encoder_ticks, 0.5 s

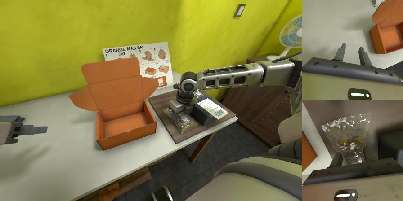R joints 98 71 -117 119 83 -72 47, 359 -306 28, 0 0 -100, 2 -100 0, 56. L joints 114 72 -115 128 77 -51 30, 440 211 160, 50 -31 -81, -53 -85 0, 40. Torso joints 347. Base. Head -26 42. Camera 115 -36 447, 67 -32 -67, -43 -90 0
3164,2860,720,3406,2988,1230,2585,56,3346,2862,739,3508,2929,1464,2386,40,347,0,0,2048,1756,2526

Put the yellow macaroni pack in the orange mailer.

3164,2860,719,3406,2988,1230,2585,45,3346,2862,739,3508,2929,1464,2386,40,347,0,0,2048,1756,2526
